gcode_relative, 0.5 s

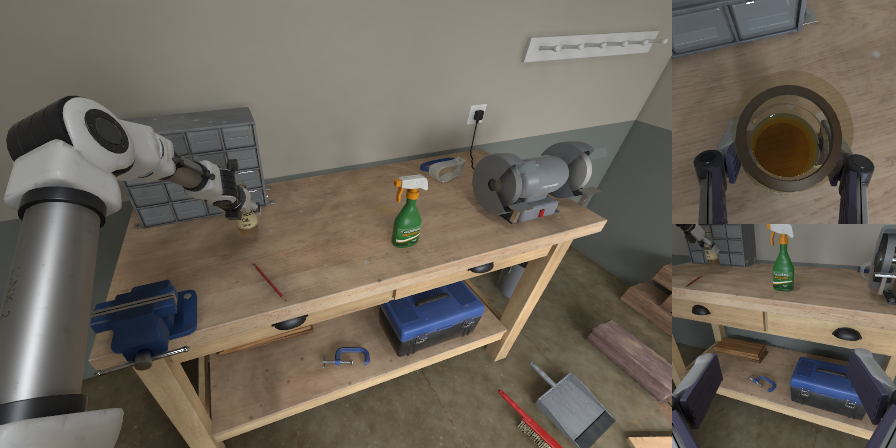R 624 -362 129, 45 89 -7, 90 -44 4, 96. L 696 596 109, 59 32 -74, 47 -88 0, 57. Camera 135 39 617, 72 35 -60, 43 -90 0

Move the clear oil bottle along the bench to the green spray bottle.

T2 G91 G1 X36.0 Y-97.3 Z7.1 A0.6 B-0.7 C-14.6 S43.4
